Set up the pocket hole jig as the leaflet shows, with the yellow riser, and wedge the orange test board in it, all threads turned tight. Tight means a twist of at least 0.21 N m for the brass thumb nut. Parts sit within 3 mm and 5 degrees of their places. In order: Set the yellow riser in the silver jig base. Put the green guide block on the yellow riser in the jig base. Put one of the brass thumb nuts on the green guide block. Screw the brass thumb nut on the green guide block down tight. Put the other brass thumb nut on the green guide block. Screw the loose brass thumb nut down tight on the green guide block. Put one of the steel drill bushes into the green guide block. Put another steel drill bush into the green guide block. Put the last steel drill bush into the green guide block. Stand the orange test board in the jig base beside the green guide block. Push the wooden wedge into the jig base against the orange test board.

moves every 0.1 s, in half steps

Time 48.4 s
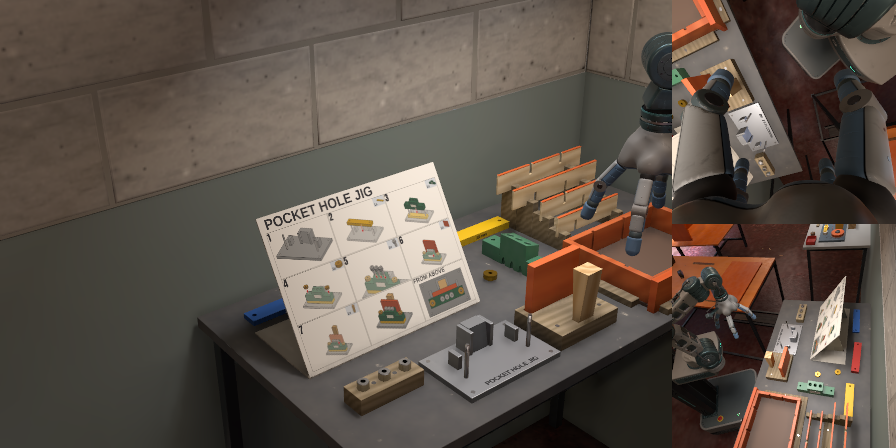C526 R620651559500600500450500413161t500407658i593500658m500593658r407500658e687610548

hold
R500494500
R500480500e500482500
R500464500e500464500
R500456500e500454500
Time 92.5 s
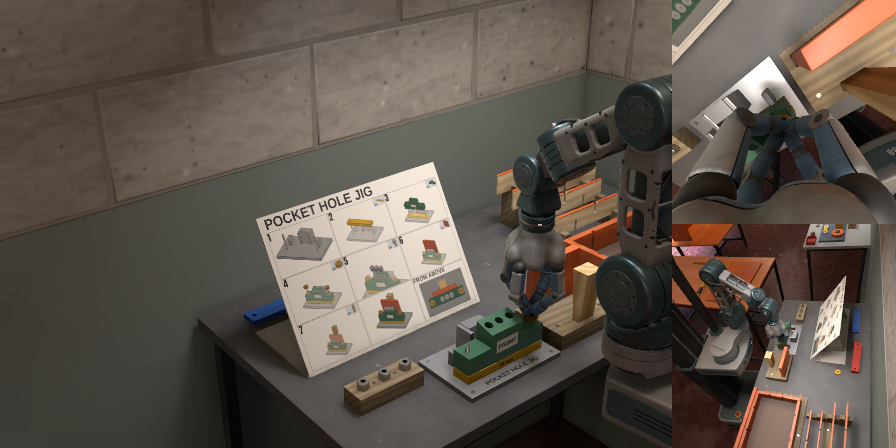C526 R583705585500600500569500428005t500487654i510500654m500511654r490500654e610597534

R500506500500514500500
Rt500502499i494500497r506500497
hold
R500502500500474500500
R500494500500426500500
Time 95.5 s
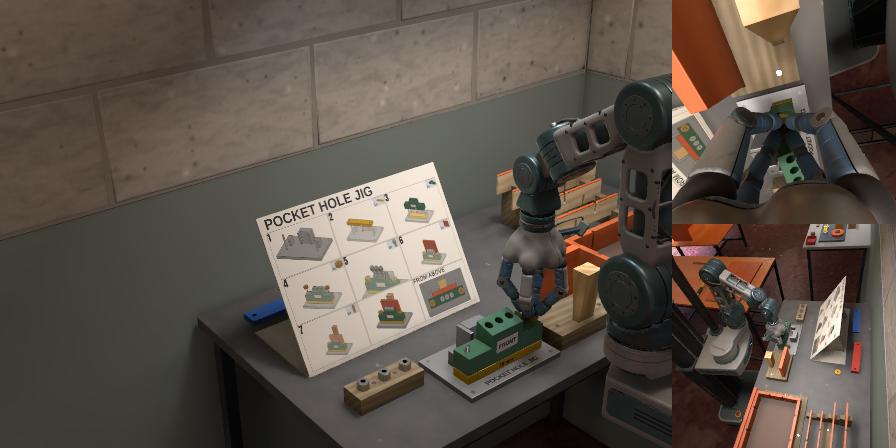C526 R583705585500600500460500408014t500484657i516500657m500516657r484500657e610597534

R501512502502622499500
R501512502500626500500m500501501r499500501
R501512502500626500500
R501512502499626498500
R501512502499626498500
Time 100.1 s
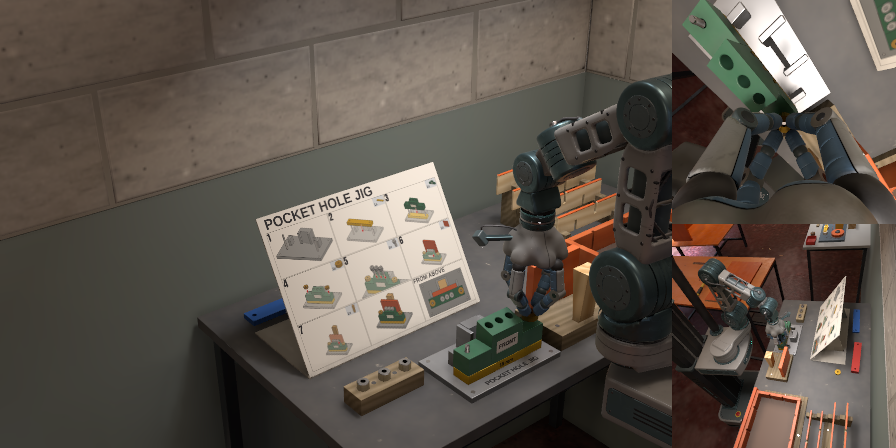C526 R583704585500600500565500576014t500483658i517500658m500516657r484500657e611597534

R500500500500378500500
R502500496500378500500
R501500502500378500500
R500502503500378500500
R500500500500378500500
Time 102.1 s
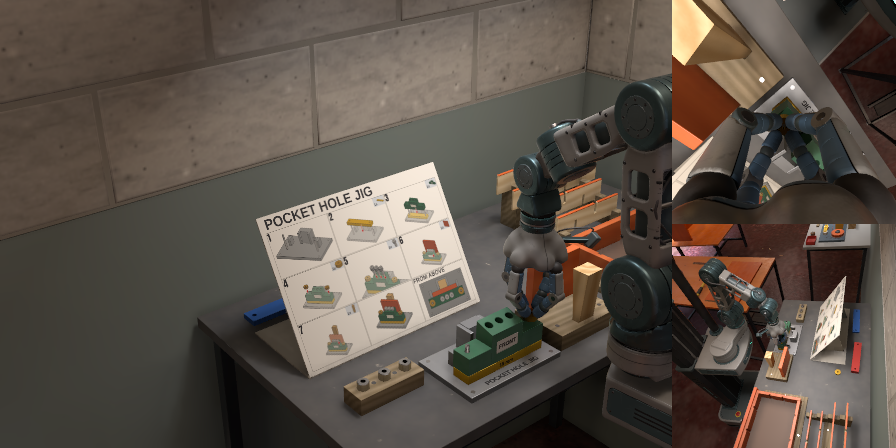C526 R583705585500600500417500444013t500484658i516500657m500516657r483500657e610597534

R500514500500626500500m500502501
R500514500499626498500
R500514500500626500500m500502502
R500514500500626500500t500500499r501500501
R500514500500624500500
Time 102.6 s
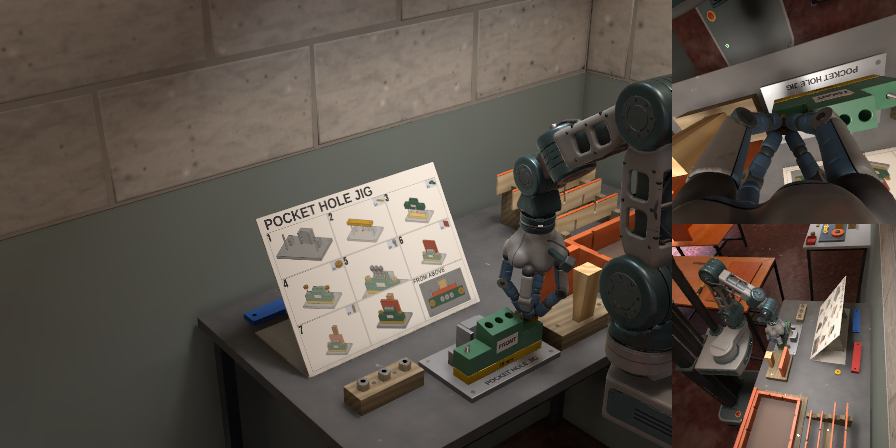C526 R583705585500600501414500551013t500483657i516500657m500515657r483500657e610597534

R501516502497624500500i501500501m500503502
R501516502497626500500
R501516502499626498500t500500501
R500516500499626498500
R501516502500626500500m500504502
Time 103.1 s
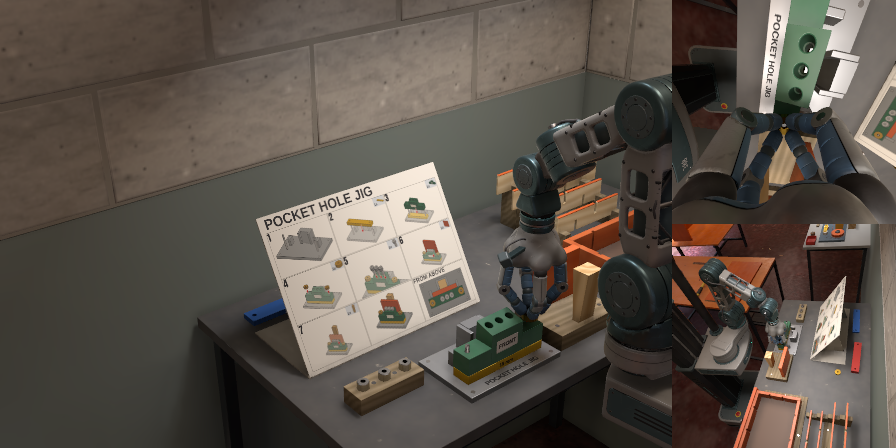C526 R582705585500600500508500600013t500484657i516500657m500515657r484500658e610597534

R501516502500626500500
R501516502500626500500
R501516502498624501500i501500501
R501516502498624501500m500505502r499500500
R501516502499626498500
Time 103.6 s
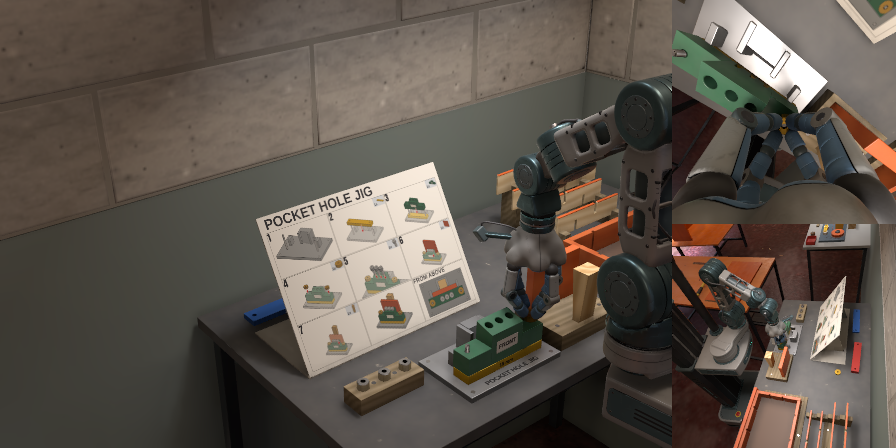C526 R582705585499600500593500536013t500484657i516500657m500515657r484500657e610597534

R503516500499626498500
R503516500500626500500t500499500
R503514500500626500500
R503514500499626498500i502500501m500506503
R502512499499594498500
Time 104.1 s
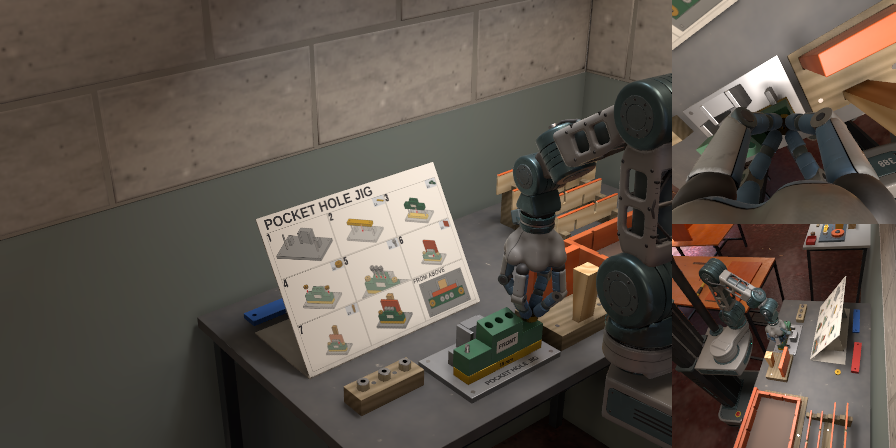C526 R582705585500600500575500433013t500484657i516500657m500516657r483500657e610597534

R502512499499546498500
Rr500500501
hold
Rm500506503
R502506499500470500500m500507503
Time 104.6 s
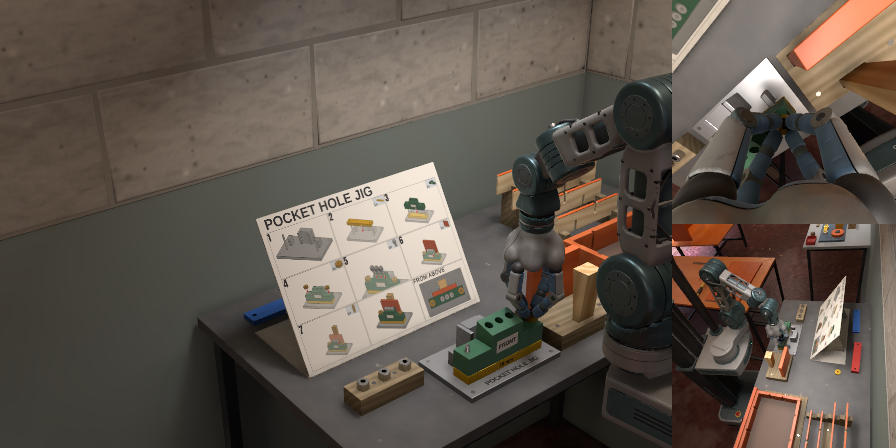C526 R582705585500600500569500428014t500483657i516500657m500516657r484500658e610597535

R502498499500422500500
R503494500500390500500
R503496500500380500500m500503501
R500498500500378500500i499500499m500497498r500500499
R500500500500378500500m500495498
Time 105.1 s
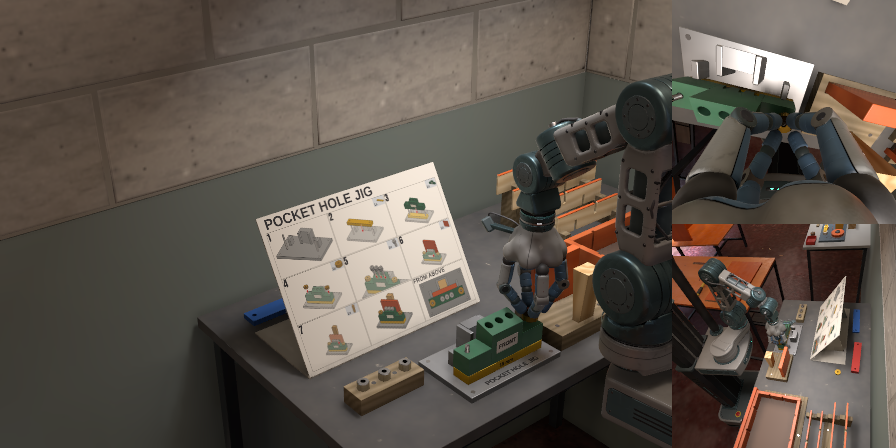C526 R583704585500600500598500520018t500483657i517500658m500520659r483500658e611597534

R500500500498378501500
R500500500498378501500
R501500502500378500500e496504495
R500500500500378500500
R502500496500378500500
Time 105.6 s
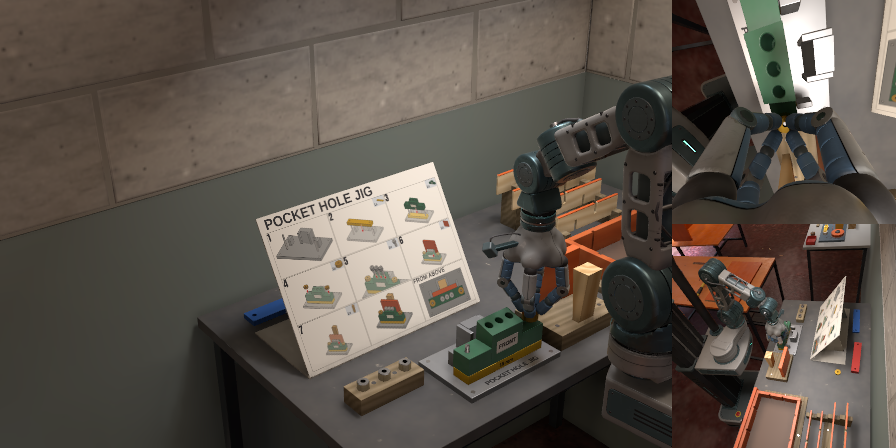C526 R583704585500600500525500597015t500483657i516500657m500517658r483500657e610597534

R500500503500378500500
R500502503500378500500
R500500500500378500500
R500500500500378500500
R500500500500378500500
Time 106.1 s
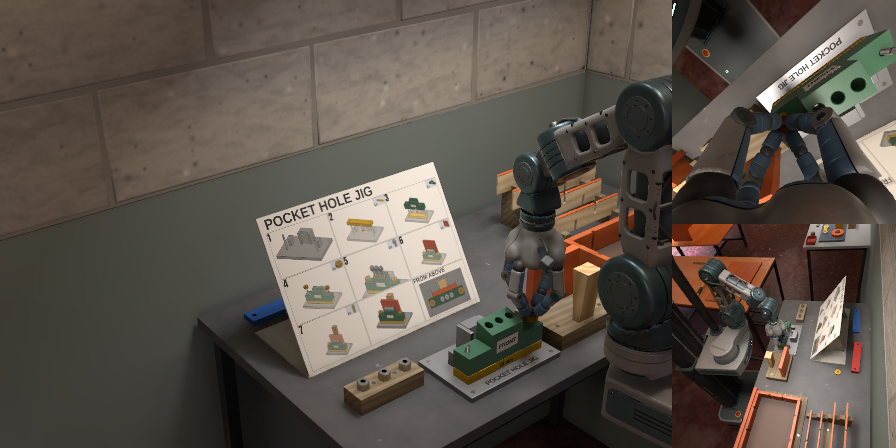C526 R583704585500600500424500565015t500483657i516500657m500517658r483500657e610597534

R500500500500378500500
R500500500500378500500
R500502500500378500500
R500502500500378500500
R501500502500378500500
